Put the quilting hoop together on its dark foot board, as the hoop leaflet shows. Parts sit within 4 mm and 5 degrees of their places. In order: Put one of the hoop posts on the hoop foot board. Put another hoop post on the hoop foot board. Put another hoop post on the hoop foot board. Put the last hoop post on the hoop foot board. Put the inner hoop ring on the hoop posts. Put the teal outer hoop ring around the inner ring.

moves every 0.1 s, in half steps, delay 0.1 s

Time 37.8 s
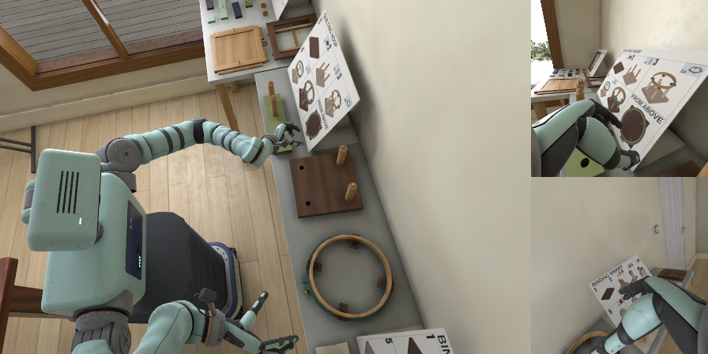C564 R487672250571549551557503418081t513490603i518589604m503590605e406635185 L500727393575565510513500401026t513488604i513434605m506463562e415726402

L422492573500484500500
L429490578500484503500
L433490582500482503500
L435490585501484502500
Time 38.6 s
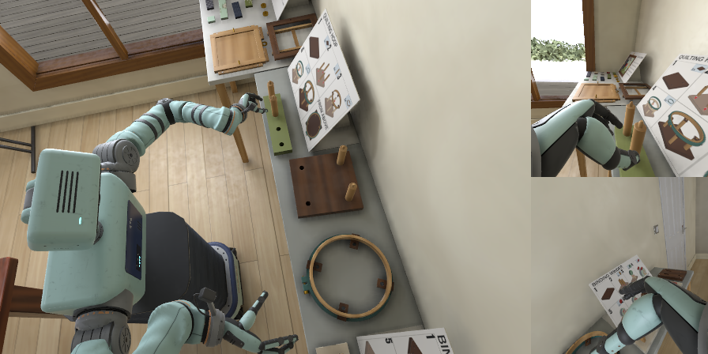C564 R487672250571549551557503418081t513490603i518589604m503590605e407635185 L471725427571566527536499407026t513488604i513434605m506463562e386721421

L495506522500490500500
hold
hold
hold
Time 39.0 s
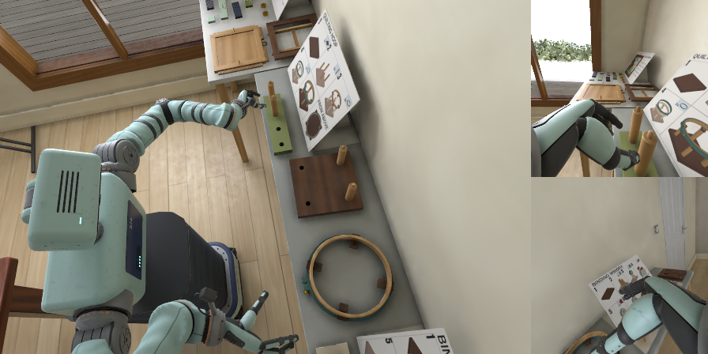C564 R487672250571549551557503418081t513490603i518589604m503590605e407635186 L470726432569566530541499409026t513488604i513434605m506463562e384721421

L497496500
hold
L507504502
L522518505
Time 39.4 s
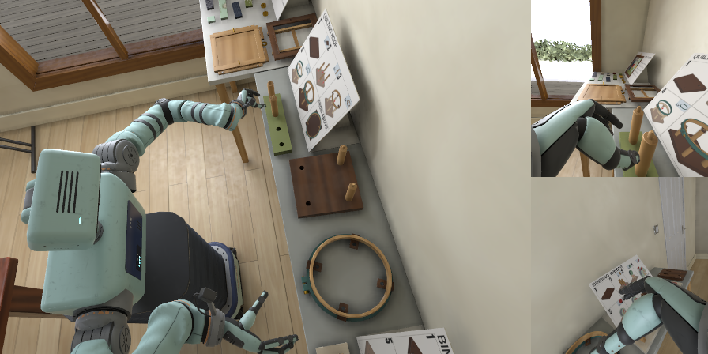C564 R487672250571549551557503418081t513490603i518589604m503590605e407635186 L470726432569566530541500409026t513488604i513434605m506463562e384721421

L530526509
L533528512
L532526511
L525522508
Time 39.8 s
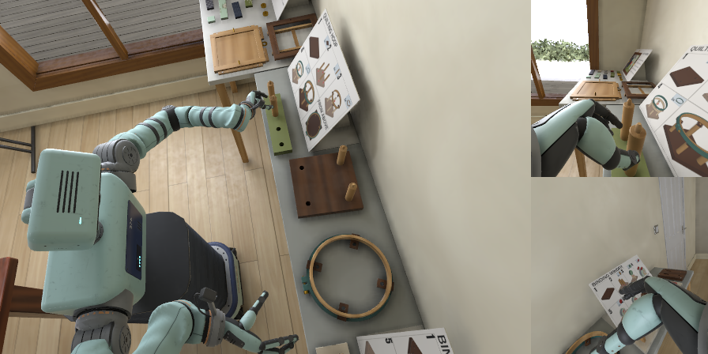C564 R487672250571549551557503418081t513490603i518589604m503590605e407635186 L477733434569566530541500409026t513488604i513434605m506463562e388726417

L515514506
L507504502
hold
hold
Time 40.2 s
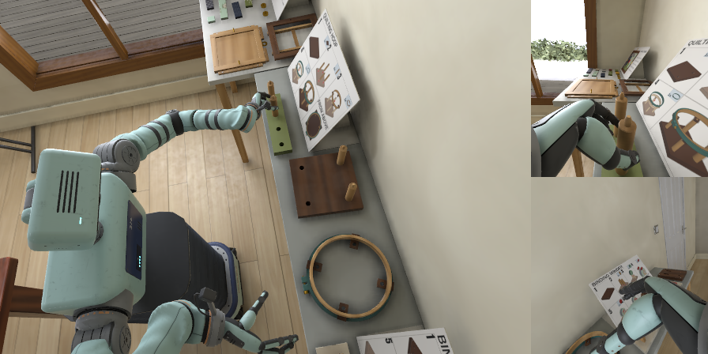C564 R487672250571549551557503418081t513490603i518589604m503590605e407635186 L481736436569566530541500409026t513488604i513434605m506463562e390729415

Lt500495500i500505500
hold
Lt500495500i500505500
Lt500496500i500506500
Lt500496500i500506500
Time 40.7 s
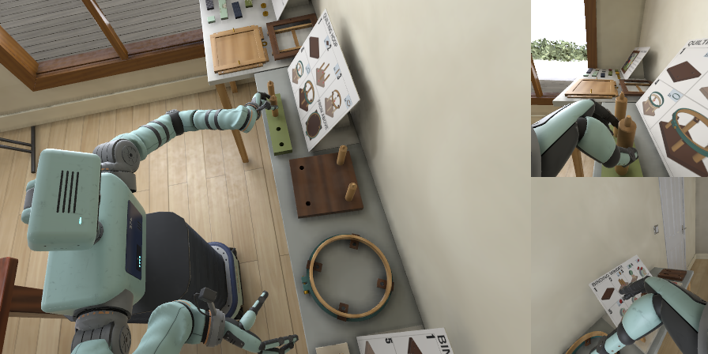C564 R487672250571549551557503418081t513490603i518589604m503590605e407635186 L481736436569566530541500409019t513483604i513439605m506463562e390729415

Lt500496500i500506500
Lt500496500i500506500
Lt500496500i500506500
Lt500499500i500502500
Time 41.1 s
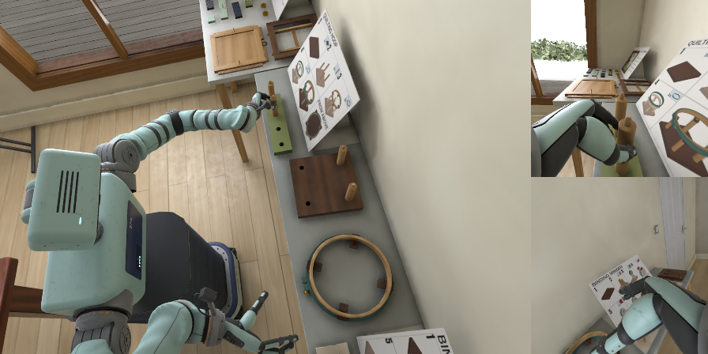C564 R487672250571549551557503418081t513490603i518589604m503590605e407635186 L481736436569566530541500409013t513480605i513445606m506463562e390729415

Lt500495499i501505498m500500499
L497498500t501490498i502509497m500500497
Lt501487497i502512496
Lm500500497
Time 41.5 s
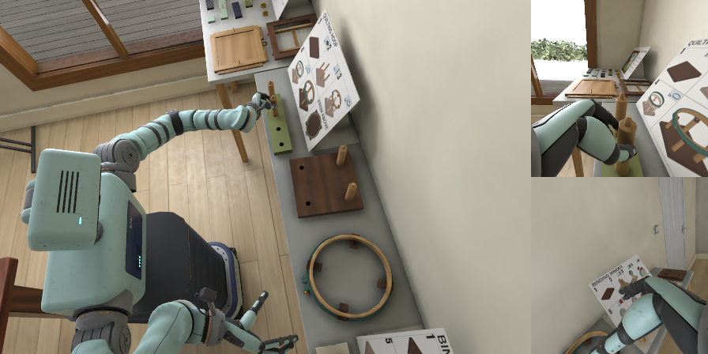C564 R487672250571549551557503418081t513490603i518589604m503590605e407635186 L480736436569566530541500409011t513479605i513447605m506463561e390729415

Lt501487496i502513496m500500497
hold
Lm500500497
hold
hold
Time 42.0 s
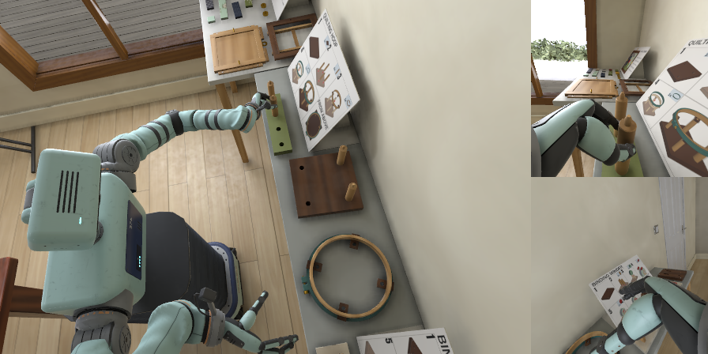C564 R487672250571549551557503418081t513490603i518589604m503590605e407635186 L480736436569566530541500409010t513478604i513447605m506463557e390729415

Lm500500498
L499494498
hold
L499496498t501488497m500499498
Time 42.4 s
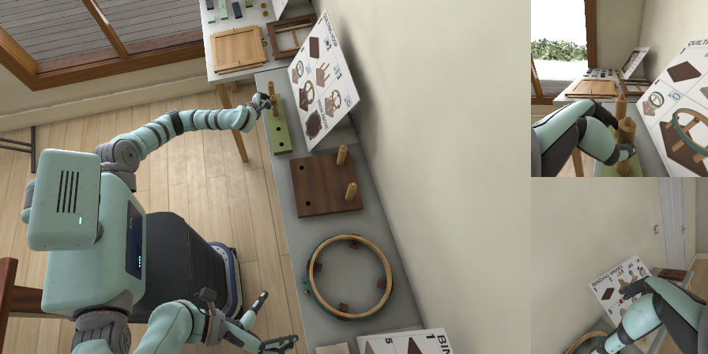C564 R487672250571549551557503418081t513490603i518589604m503590605e407635186 L481736436569566530541500409010t513478604i513447605m506463555e390729415

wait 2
L497480500
L497460497
L500446487500508500500e510468515
L505442471500514500500
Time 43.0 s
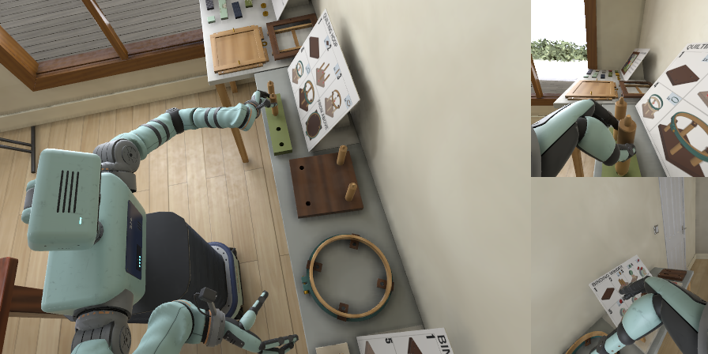C564 R487672250571549551557503418081t513490603i518589604m503590605e407635186 L481732435569566530541499409011t513478604i513447605m506462553e391727416

L508460440500518500500
L512482413500520500500
L516494402500520500500
L518496401500520500500
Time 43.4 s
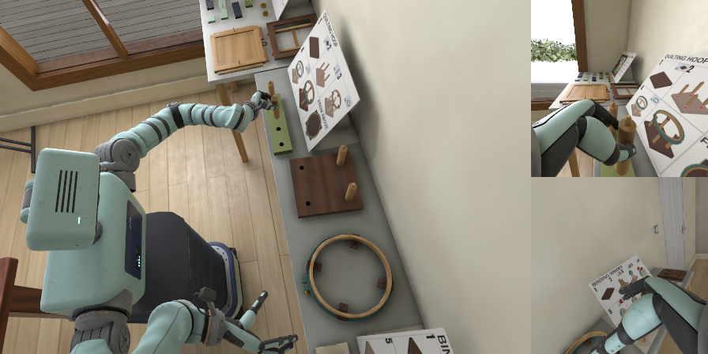C564 R487672250571549551557503418081t513490603i518589604m503590605e407634186 L483724423572566521529500404011t513478604i513447605m506462553e394723417

L518496401500520500500
L515496401500522500500
L515496401497522500500
L515496401497520500500
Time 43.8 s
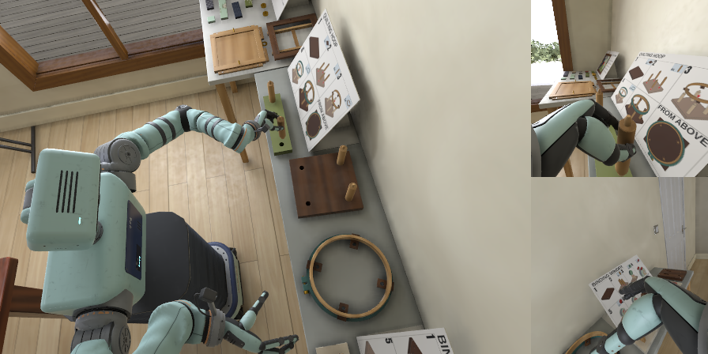C564 R487672250571549551557503418081t513490603i518589604m503590605e407634186 L488724401575566510513500401011t513478604i513447605m506462553e403723413

L515496401500520500500e547498470
L518496401500520500500e549498466
L519496403500520500500
L519498403500518500500
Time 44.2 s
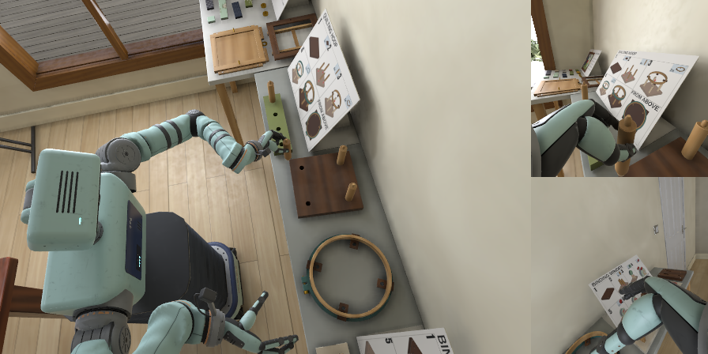C564 R487672250571549551557503418081t513490603i518589604m503590605e407635186 L492724378575566499499500400011t513478604i513447605m506462553e414722407

L523498404497518500500
L529498405497520500500
L535502410500522500500
L540504419500522500500
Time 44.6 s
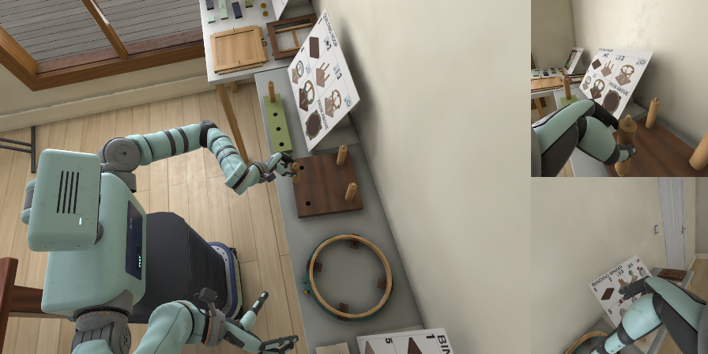C564 R487672250571549551557503418081t513490603i518589604m503590605e406635186 L499724357574566488485500401011t513478604i513447605m506462553e424724395

L538504439499520498500
L531504462499514498500
L516504485499508498500
L503504497
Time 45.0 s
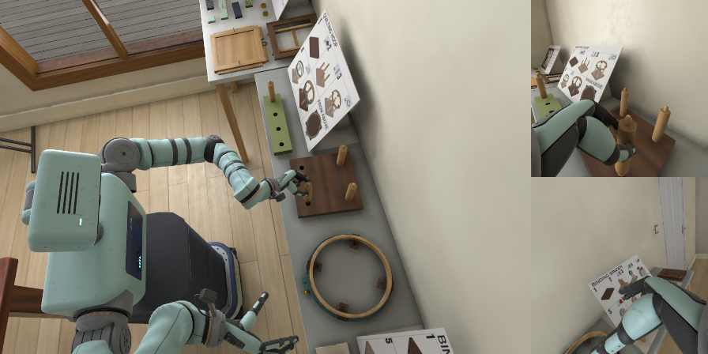C564 R487672250571549551557503418081t513490603i518589604m503590605e406635186 L508726342572566478471500404011t513478604i513447605m506462553e429728383

hold
hold
hold
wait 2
L497496503
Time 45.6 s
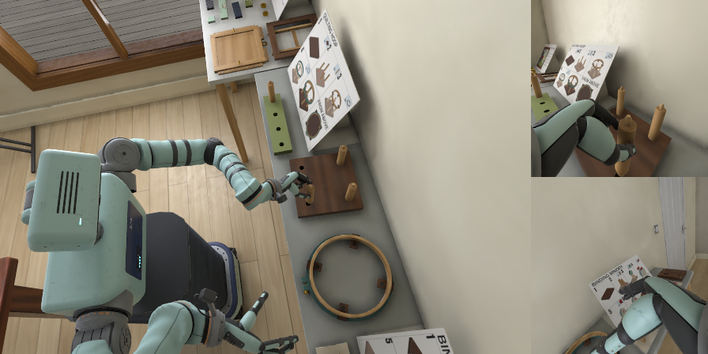C564 R487672250571549551557503418081t513490603i518589604m503590605e406635185 L509727342572566477470500405011t513478604i513447605m506462553e428729382

hold
L497498503t502488497
hold
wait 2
L493504501
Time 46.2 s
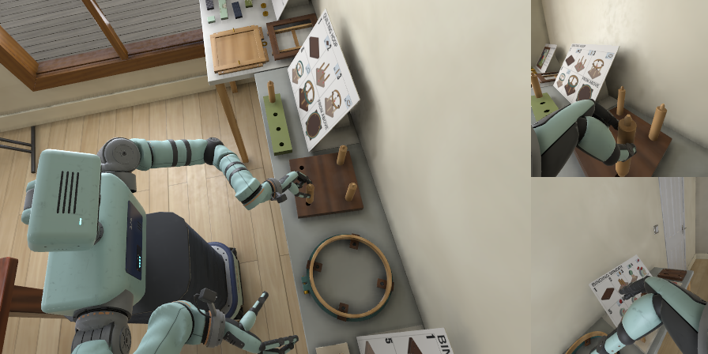C564 R487672250571549551557503418081t513490603i518589604m503590605e406635185 L509727342572565477470500405011t514478604i513447605m506462553e428729382

L488512502
L491514502
L496512501
L498510501e497502503
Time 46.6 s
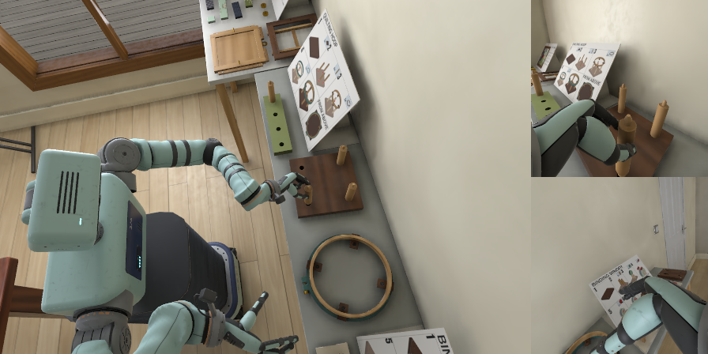C564 R487672250571549551557503418081t513490603i518589604m503590605e406635185 L507730342572565477470500405011t514478604i513447605m506462553e426731383

L498508501
L497508500
L497506500
L497502503
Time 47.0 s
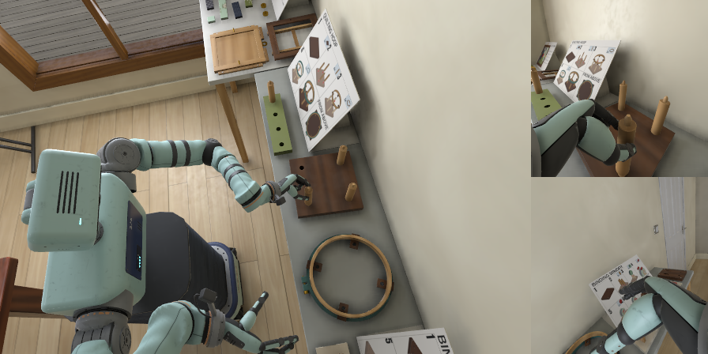C564 R487672250571549551557503418081t513490603i518589604m503590605e406635186 L507732342572565477470500405011t514478604i513447605m506462553e425731383

hold
hold
hold
L499500498501500502500
L499504498
